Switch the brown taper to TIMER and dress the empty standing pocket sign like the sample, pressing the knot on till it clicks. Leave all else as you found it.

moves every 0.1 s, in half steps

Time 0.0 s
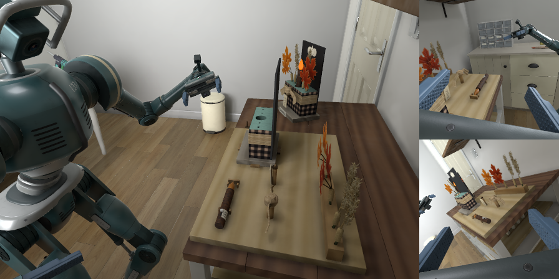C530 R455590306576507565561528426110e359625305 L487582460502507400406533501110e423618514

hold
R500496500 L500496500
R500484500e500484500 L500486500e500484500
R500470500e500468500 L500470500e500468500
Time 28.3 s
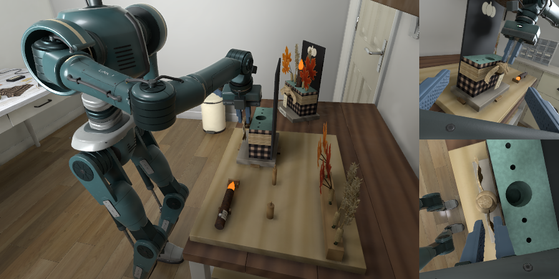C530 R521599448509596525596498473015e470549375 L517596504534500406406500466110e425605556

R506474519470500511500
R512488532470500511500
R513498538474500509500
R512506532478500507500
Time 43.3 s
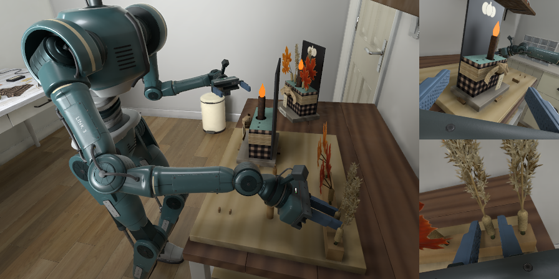C530 R563615356589542482480500402026e439589372 L517596504534500406406500466110e425605556

R500500500500500500483
hold
hold
hold
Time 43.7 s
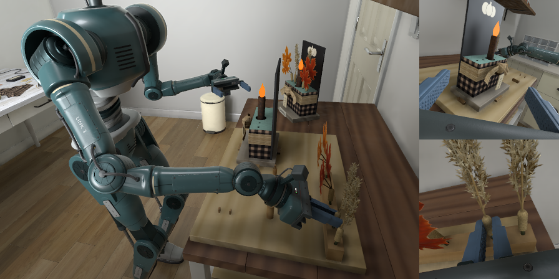C530 R563615356589542482480500402011e439589372 L517596504534500406406500466110e425605556

R500500500500500500497
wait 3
R500482500
R500460500
R500430500
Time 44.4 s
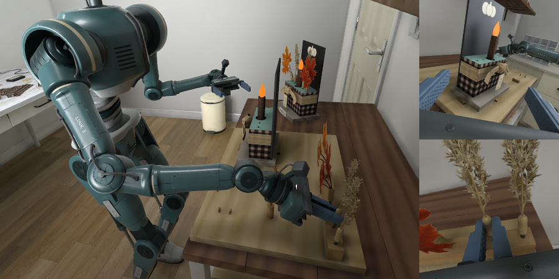C530 R563611356589542481480500402010e439589371 L517596504534500406406500466110e425605556

R494416501500496500500
R478422504498484499500
R456440511497470498500
R444464515495462497500
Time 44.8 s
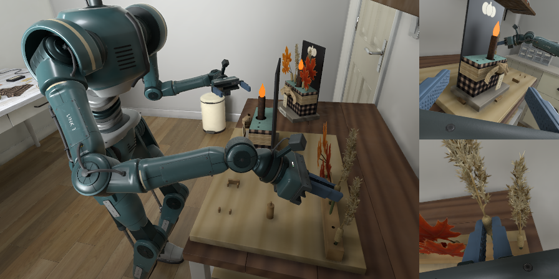C530 R558596357590542491490499400010e434583362 L517596504534500406406500466110e425605556

R442478518496460495500
R441488523496460492500
R439492526497462491500
R438494528497464486500
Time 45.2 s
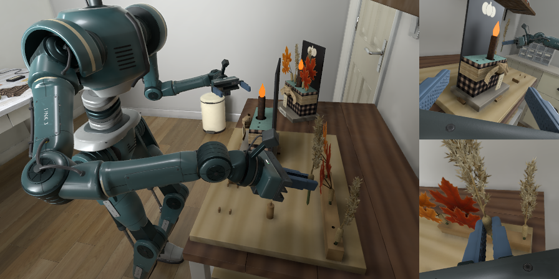C530 R546593362591537515518495402010e420573349 L517596504534500406406500466110e425605556

R437492532499468480500
R441488540504478473500
R445484545509490470500
R450482541513504467500
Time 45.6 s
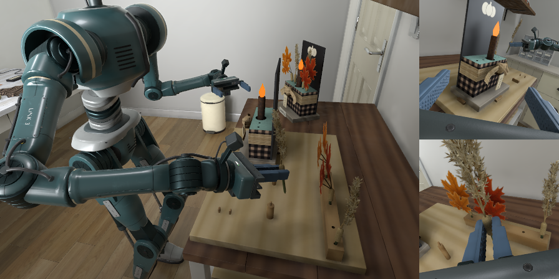C530 R533591370593521531533493406010e407575348 L517596504534500406406500466110e425605556

R453480533514514469500
R455480530518518471500
R455478530516522472500
R451474539514524476500
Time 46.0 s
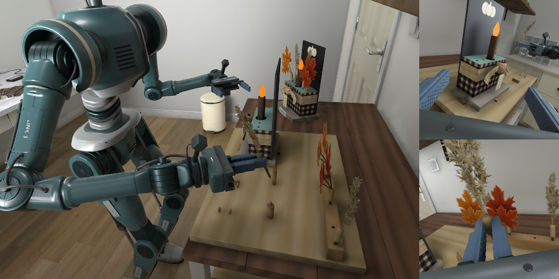C530 R525587376597500522522498403010e394589360 L517596504534500406406500466110e425605556

R450466555512522479500
R464464577506512487500e487482487
R479470595498504499500e522458454
R495476603489498512500e556452444
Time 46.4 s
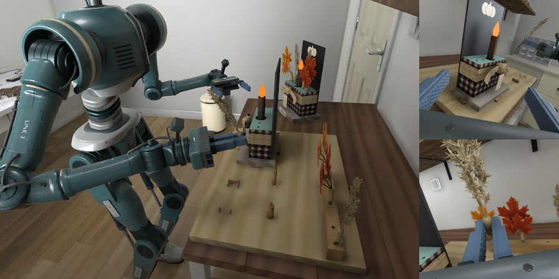C530 R515579392599487509510502400010e391587359 L517596504534500406406500466110e425605556

R506484608485494519500e579462455
R514488607484494523500e596484481
R519488607486498524500
R519494610486502527500
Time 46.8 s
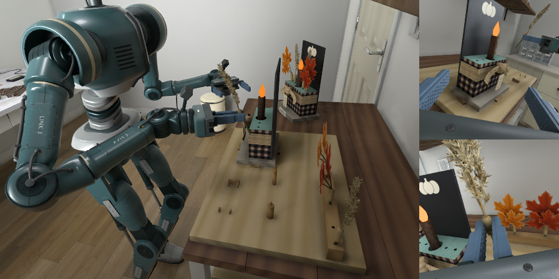C530 R517576412599501512512494401010e410584355 L517596504534500406406500466110e425605556

R519498607488508528500
R518502605491516528500
R518504602494520530500
R519508603496522531500
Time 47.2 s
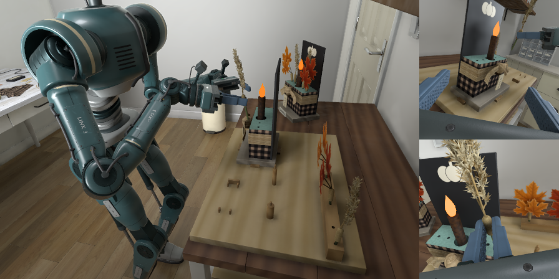C530 R521576437597524501504488401010e436593375 L517596504534500406406500466110e425605556

R519510600497524529500
R523514601500520524500e575504646
R534514596502516518500e554494629
R557514573501510513500
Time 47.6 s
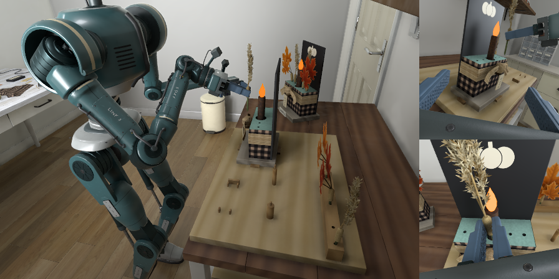C530 R527578458591540487492487401010e453594404 L517596504534500406406500466110e425605556

R574512544
R565516518
R540518505
R517514500
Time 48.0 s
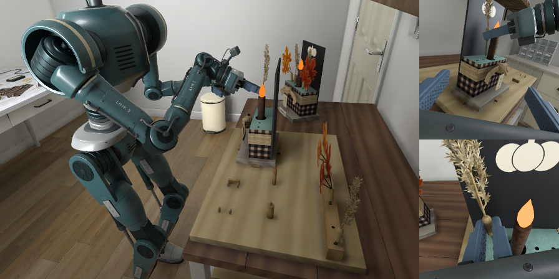C530 R539581464589543485490486401010e459590412 L517596504534500406406500466110e425605556

hold
hold
hold
R498504499499500497500
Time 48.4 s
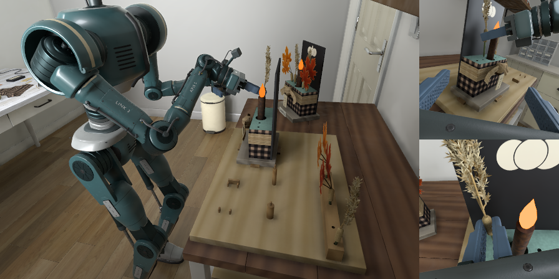C530 R540582464589542486491486401010e458590412 L517596504534500406406500466110e425605556

R498510499499500494500
R499516497
R501520496
R498528496
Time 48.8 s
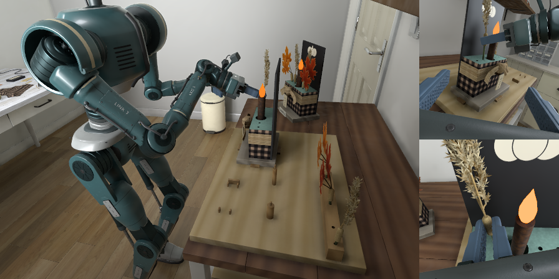C530 R540585464591540486490486401010e457592410 L517596504534500406406500466110e425605556

R498538496
R500546493
R498544492499500504500
R498542492
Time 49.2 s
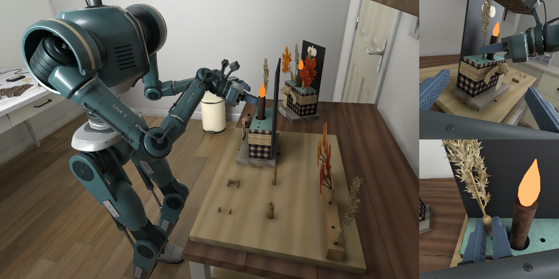C530 R539592463591540486491486401010e454594409 L517596504534500406406500466110e425605556

R499538494499500504500
R499528494
hold
hold
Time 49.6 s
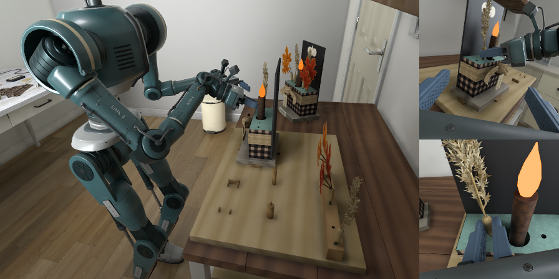C530 R539594463591539486491486401010e453595408 L517596504534500406406500466110e425605556

R501508498499502504500
R501500498499502504506
R501498498499502502500
hold
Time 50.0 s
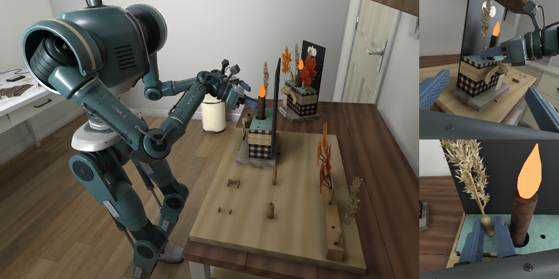C530 R539594462590540485490486402016e454595408 L517596504534500406406500466110e425605556

hold
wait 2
R497498501
R483492503
R465484505500500500510
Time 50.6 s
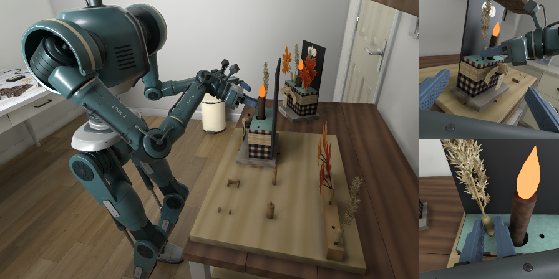C530 R538593463590540485490486401016e453595408 L517596504534500406406500466110e425605556

R442476499
R430474486502502501500
R446488448503504499500
R469506411506506499500e455516431
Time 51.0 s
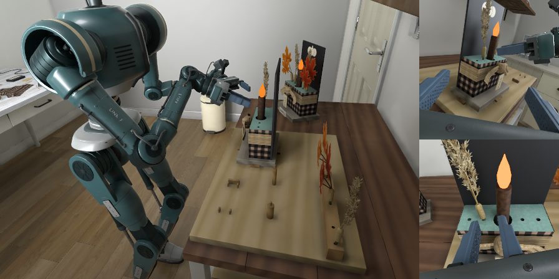C530 R526589459590540485489487401026e449597404 L517596504534500406406500466110e425605556

R486516389506508499500e448512416
R489518386504508501500
R490516387504508501500
R494514385506508499500
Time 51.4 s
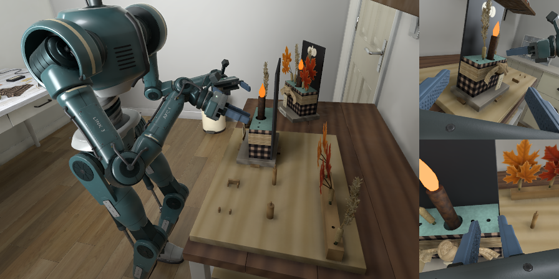C530 R523592435589541482484491402026e438598385 L517596504534500406406500466110e425605556

R499514385506506499500
R505514387506506499500
R510512386504506501500
R516510388503506499500
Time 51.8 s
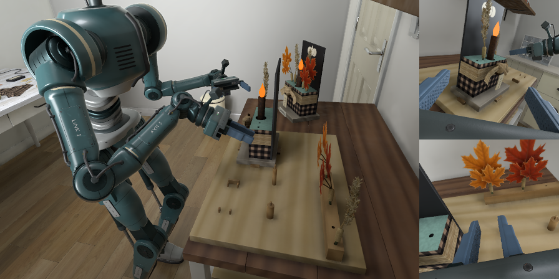C530 R524595411589542480480495402026e427593368 L517596504534500406406500466110e425605556

R522508387503504499500
R525508389503504499500
R525506389503504499500
R527506390503504499500
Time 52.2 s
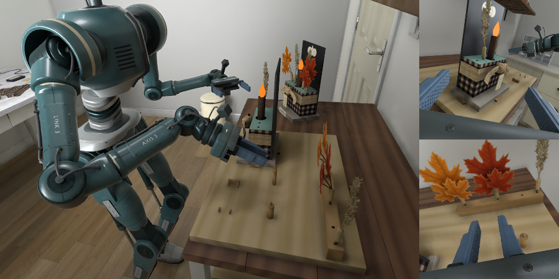C530 R529597388588542478477497403026e420584356 L517596504534500406406500466110e425605556

R528506388503504499500
R526506392e484470474
R527508390503504499500
R529512394
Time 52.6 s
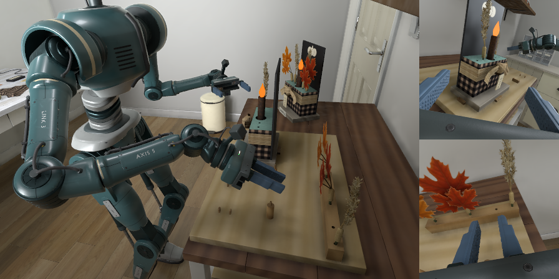C530 R535599364588542477475499403026e416577351 L517596504534500406406500466110e425605556

R542522407
R549534432500502500500
R547536460
R536530483
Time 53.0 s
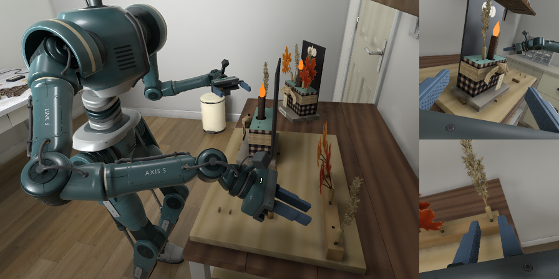C530 R544604349587542476473500404026e422576351 L517596504534500406406500466110e425605556

R518518498
hold
hold
hold
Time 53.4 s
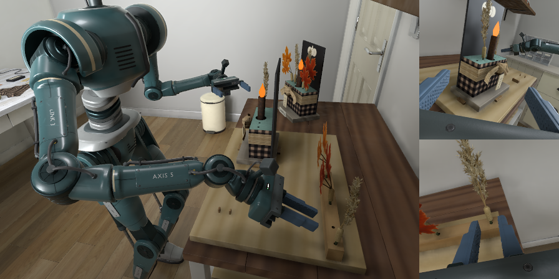C530 R547606348587542475473500404026e424577352 L517596504534500406406500466110e425605556

R511510498
R523522499
R534528497
R538528494
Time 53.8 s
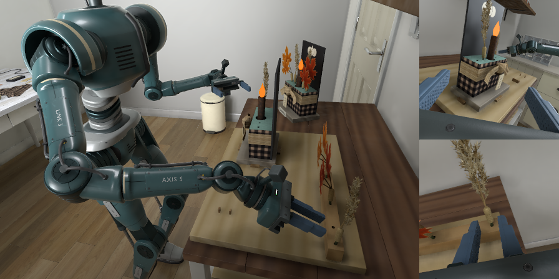C530 R552611348587542475473500404026e428578355 L517596504534500406406500466110e425605556

R537524492
R534520492
R530516491
R525514493502500501500
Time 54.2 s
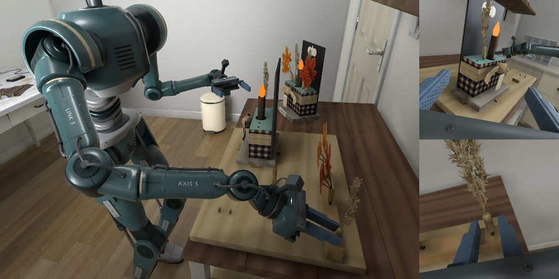C530 R559615346587542476473500404026e436579359 L517596504534500406406500466110e425605556

R515506496
hold
hold
R500500500500500500482
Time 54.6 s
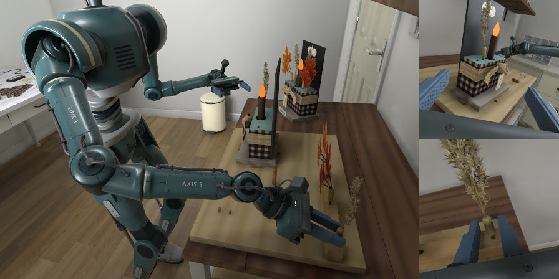C530 R560615345587543476473500404026e438578360 L517596504534500406406500466110e425605556

R500500500
hold
hold
hold
hold
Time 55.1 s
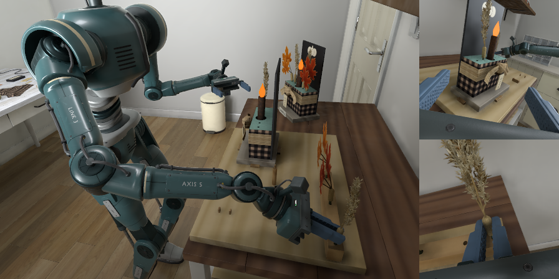C530 R560615345587543476473500404011e438578360 L517596504534500406406500466110e425605556

R500482500500500500497
R500462500
R500436500
R493420503e490474476
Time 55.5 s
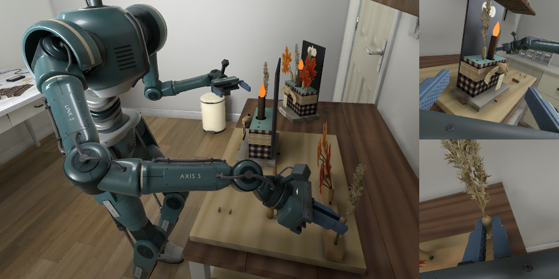C530 R560606345587542476473500404010e437575357 L517596504534500406406500466110e425605556

R470418509e465478469
R442432518e443482463
R422448532e433484464
R421460548
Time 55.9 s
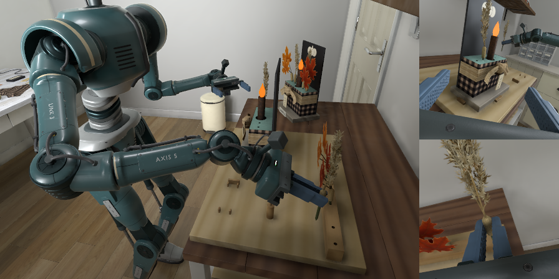C530 R547592351587543476473500404010e427571350 L517596504534500406406500466110e425605556

R433470570
R450476587501498498500
R464482599
R469486602503498499500
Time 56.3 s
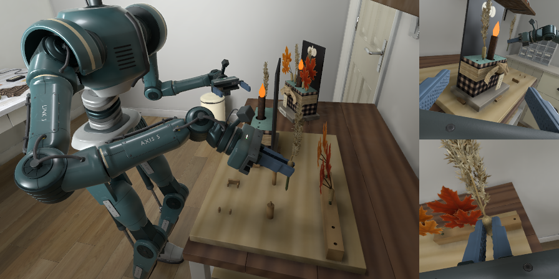C530 R537587369588542477474501403010e421572349 L517596504534500406406500466110e425605556

R472486604503498499500
R473486603501496498500
R473486603
R473486603503498499500
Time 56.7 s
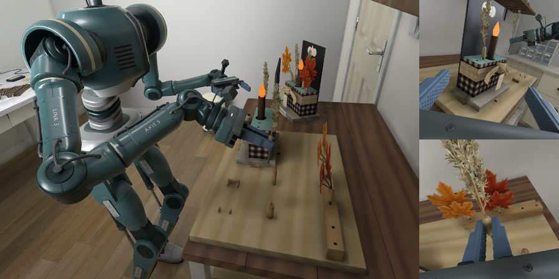C530 R531584391588542479476502403010e426577353 L517596504534500406406500466110e425605556

R475486604503498499500
R477486605503496499500
R484486605503496499500e549538560
R491488608504494498500
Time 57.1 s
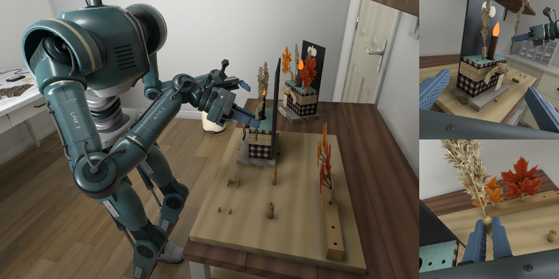C530 R527581413589541482478505402010e435584364 L517596504534500406406500466110e425605556

R506492608507492497500
R520494606508488496500
R531496599509486497500
R534498589509486497500
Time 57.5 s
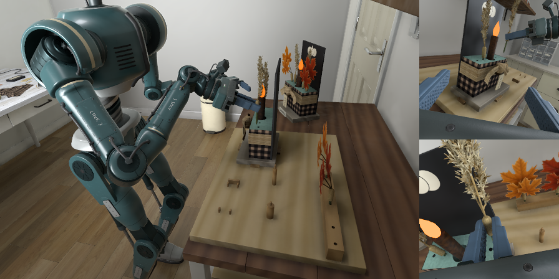C530 R531580434591540492487511401010e446589378 L517596504534500406406500466110e425605556

R526506564508490496500
R516512537
R505510513
hold
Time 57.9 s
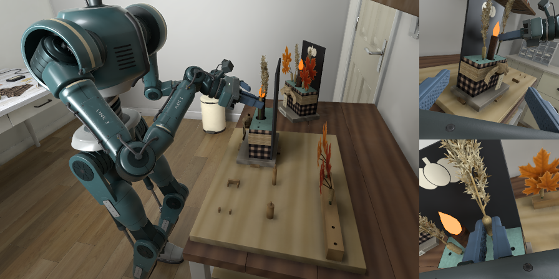C530 R534582442592538496490513401010e449590383 L517596504534500406406500466110e425605556

R500500500
hold
R500502500
R499506502499500497500
R495512504499502494500
R496514502499502494500
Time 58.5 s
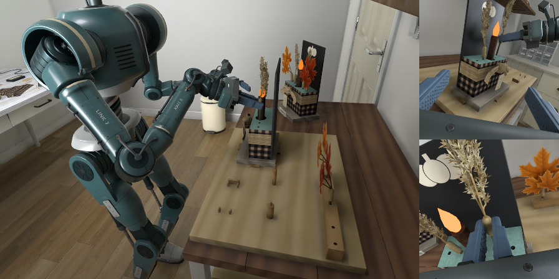C530 R534583442593537495490513401010e448591384 L517596504534500406406500466110e425605556

R499518504
R502528504
R501536506
R501550506
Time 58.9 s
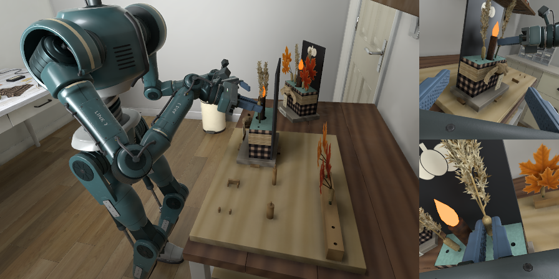C530 R533586443594534495490513401010e446592384 L517595504534500406406500466110e425605556

R503558507
R503556507500500507500
R501550506
R501538503
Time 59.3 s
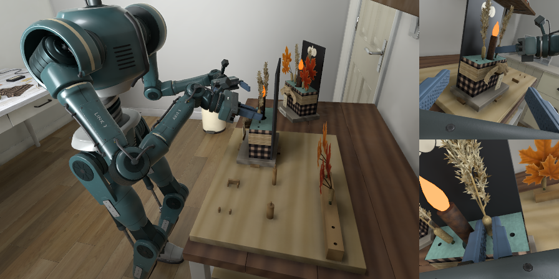C530 R534593444594534495490513401010e444594385 L517596504534500406406500466110e425605556

hold
hold
R500518500500500507500
hold
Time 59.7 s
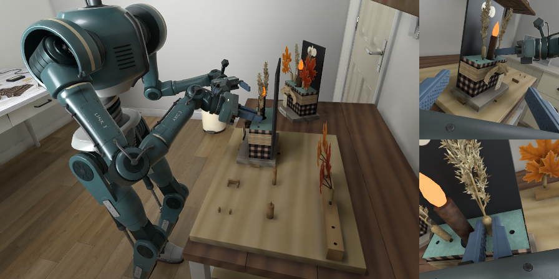C530 R534594444594534495490513401010e444594385 L517596504534500406406500466110e425605556

hold
R498508499501500506500
R499500497501500503506
R498498499
hold
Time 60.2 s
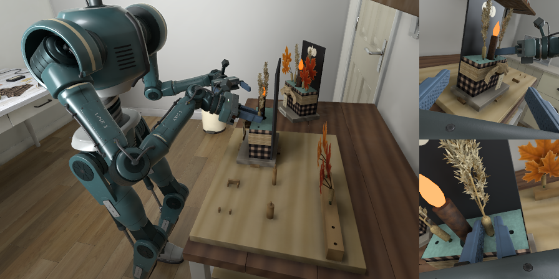C530 R534594444594535494489513401016e444594385 L517596504534500406406500466110e425605556

R500498500
hold
hold
R497500501
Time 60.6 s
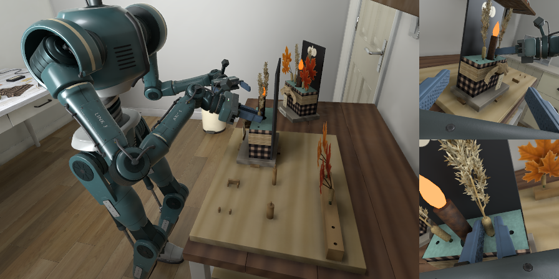C530 R534594444593535495489513401016e444594385 L517596504534500406406500466110e425605556

R484494501
R466488501500500500506
R443480498
R433478488498500499500
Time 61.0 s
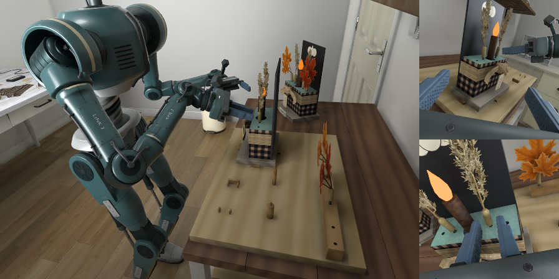C530 R525591443593535495490513401022e442595383 L517596504534500406406500466110e425605556

R452492453493504495500
R483508415490506493500
R507518398490508493500
R516522395491506492500
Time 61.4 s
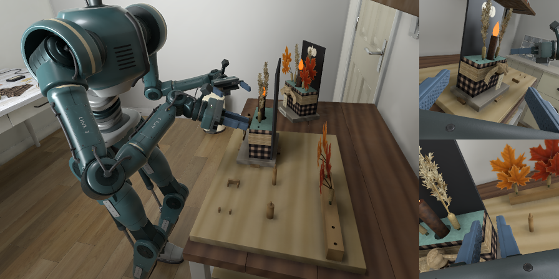C530 R522592426594531489486508401022e433592372 L517596504534500406406500466110e425605556

R525526396493506493500
R533526399493506495500
R540528406495504497500
R544528407495504497500
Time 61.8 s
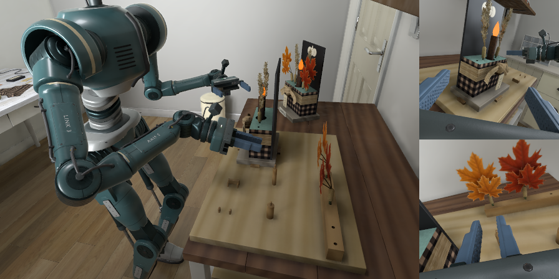C530 R529598406595527485483504402022e425586361 L517596504534500406406500466110e425605556

R546528408495504497500
R549528407495504497500
R551530409495502497500
R552530414497502498500
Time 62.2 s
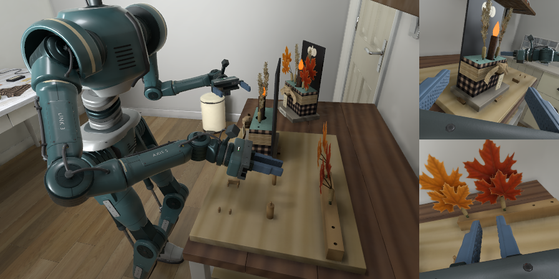C530 R540604386595524482481501402022e424582357 L517596504534500406406500466110e425605556

R559534429497502498500
R561536450
R552532473
R538520487
